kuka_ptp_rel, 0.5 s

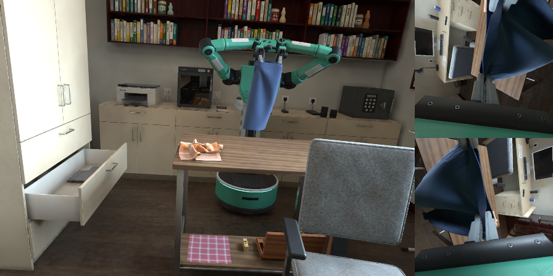R joints 125 31 -71 130 87 -99 7, 423 -58 947, 74 14 -66, 67 -1 75, 7. L joints 126 34 -72 131 88 -97 5, 422 68 949, 74 -14 -66, -67 0 -74, 3. Torso joints 609. Base. Camera 2368 -402 909, -97 0 -26, -1 100 6

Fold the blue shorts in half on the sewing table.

R: GRIP(5.1)
L: GRIP(4.9)
